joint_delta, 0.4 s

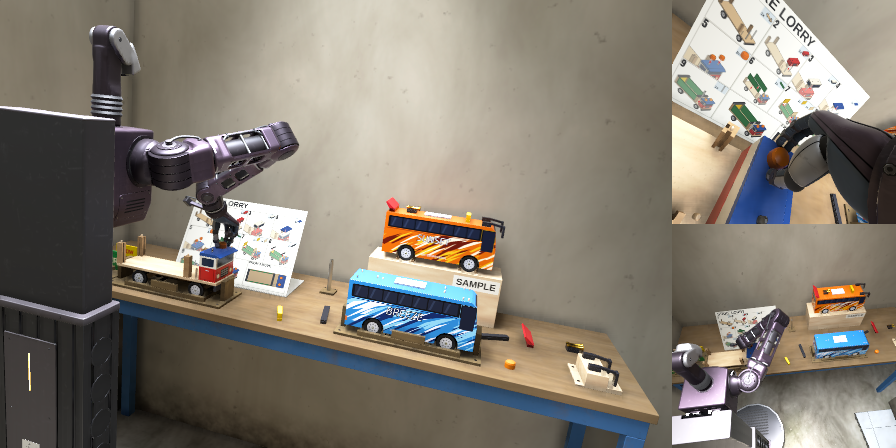R joints 109 32 -136 131 41 -71 126, 436 -110 950, 0 0 -100, 98 -19 0, 31, tips 12 17 104, 20 61 105, 5 61 106, -8 33 56, -18 34 49. Torso joints 711. Base. Camera -913 -806 1358, 95 24 -20, 27 -96 11

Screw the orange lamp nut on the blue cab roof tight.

R463648551495437687124499t500500500i500500500m501500500r500500500l501499501 B500500500
